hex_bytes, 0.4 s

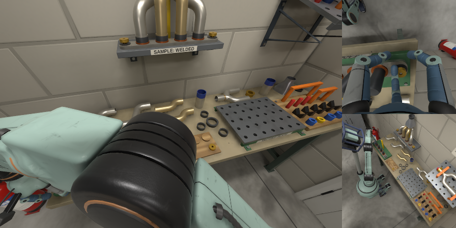R -363 451 116, -1 100 -3, -93 0 36, 39, tips 0 -29 146, 25 14 147, -24 0 144. Base. Head -14 45. Camera 1260, 0 70 71, 100 0 0

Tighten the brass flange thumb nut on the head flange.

7F38A7803800800800BBA8008008008008008007E386481A7FC7FF803800800
